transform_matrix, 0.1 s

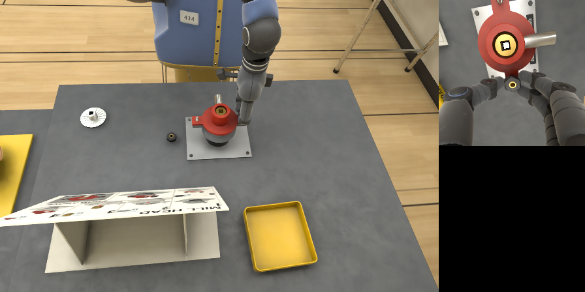R 561 124 128, 0 1 -100, -99 12 0, 22, tips 0 -24 177, 15 21 178, -15 21 178. Base. Camera 1050 8 763, -51 6 -86, 0 100 7
matrix: -0.117 -0.993 0.002 0.561 -0.993 0.117 0.007 0.124 -0.007 -0.002 -1.000 0.128; gripper: 0.022; thumb: 0.000 -0.024 0.177; index: 0.015 0.021 0.178; middle: -0.015 0.021 0.178
base: 0.000 0.000 0.000

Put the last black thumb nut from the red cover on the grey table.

matrix: -0.118 -0.993 0.002 0.561 -0.993 0.118 0.007 0.124 -0.008 -0.002 -1.000 0.128; gripper: 0.005; thumb: 0.000 -0.008 0.172; index: 0.015 0.012 0.175; middle: -0.015 0.013 0.175
